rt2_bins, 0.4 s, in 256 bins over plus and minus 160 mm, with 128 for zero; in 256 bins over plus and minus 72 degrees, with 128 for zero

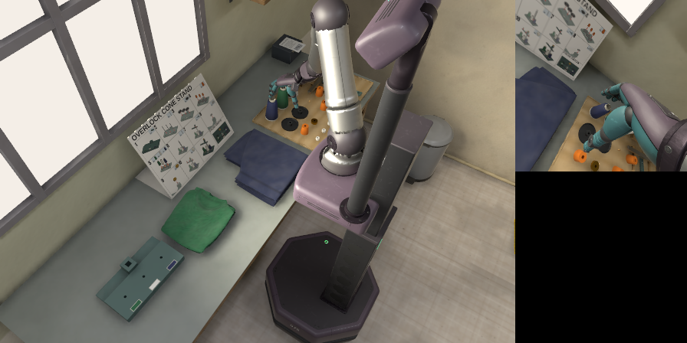R 407 -229 222, 0 0 -100, 100 0 0, 96, tips 15 -12 123, 21 106 124, 4 106 125, -13 107 122, -28 104 102. Base. Camera -177 860 1363, 33 -51 -79, -83 -55 1

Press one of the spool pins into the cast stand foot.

0 127 128 100 128 128 128 0 128 128 128 128 128 128 128 128 128 128 128 128 128 128 128 128 128 128
